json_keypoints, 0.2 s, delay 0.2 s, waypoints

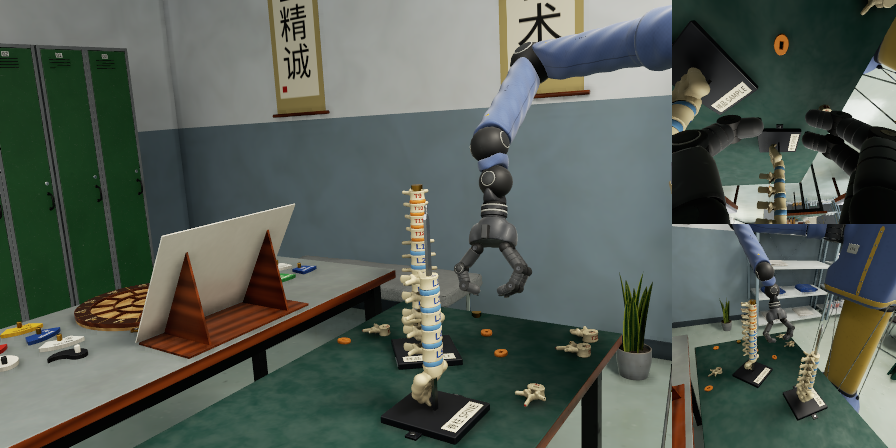R 528 -122 165, 2 38 -92, -97 24 8, 48, tips 0 -36 159, 15 34 160, -15 34 160. Base. Camera 304 1236 596, 39 -90 -18, -92 -38 -7
{"arm": {"points": [525.6, -167.8, 275.9, 560.5, -130.1, 162.3, 495.1, -114.0, 167.6], "thumb": [0.0, -36.1, 158.7], "index": [15.2, 34.2, 160.4], "middle": [-15.2, 33.8, 160.1]}, "base": [0.0, 0.0, 0.000]}

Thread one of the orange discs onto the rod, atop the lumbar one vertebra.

{"arm": {"points": [508.8, -211.8, 196.9, 550.9, -180.2, 83.7, 492.1, -146.3, 92.0], "thumb": [0.0, -36.4, 158.8], "index": [15.2, 34.9, 161.0], "middle": [-15.2, 33.2, 160.0]}, "base": [0.2, -0.4, 0.001]}
